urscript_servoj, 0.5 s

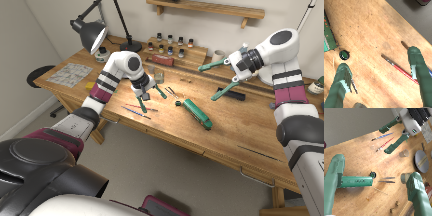R joints 71 10 37 -113 107 -116, 522 29 1125, -27 71 -65, 67 62 40, 100. L joints 33 36 90 -123 109 -106, 469 220 989, 12 -33 -94, -80 53 -29, 91. Torso joints 803. Camera 120 30 1446, 57 25 -78, 40 -92 0
servoj([1.2447, 0.1693, 0.6468, -1.9679, 1.8717, -2.0165]) # right
rq_move(0) # right
servoj([0.5711, 0.6274, 1.5740, -2.1399, 1.9071, -1.8563]) # left
rq_move(22) # left
set_torso([0.803])

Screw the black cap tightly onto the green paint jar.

servoj([0.9823, 0.2185, 0.8293, -1.7099, 1.8161, -1.7879]) # right
rq_move(102) # right
servoj([0.8507, 0.4662, 1.0732, -2.3548, 1.8317, -1.7064]) # left
rq_move(128) # left
